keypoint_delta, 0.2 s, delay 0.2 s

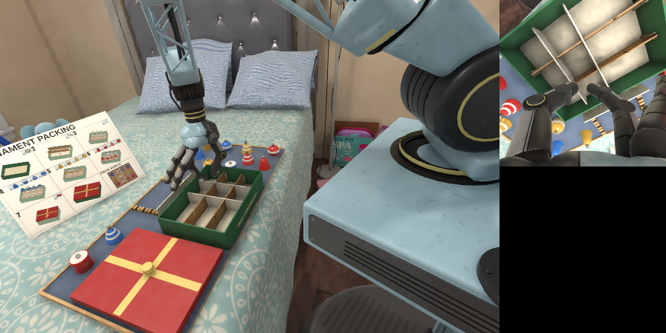R -187 452 697, 2 99 -12, -82 -5 -56, 14, tips 0 -20 176, 30 124 157, 0 17 178, -30 124 157. Base. Camera 570, -6 54 84, 99 12 0

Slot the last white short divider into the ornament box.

R454501496497499494497501515t500500500i500500500m500500500r500500500
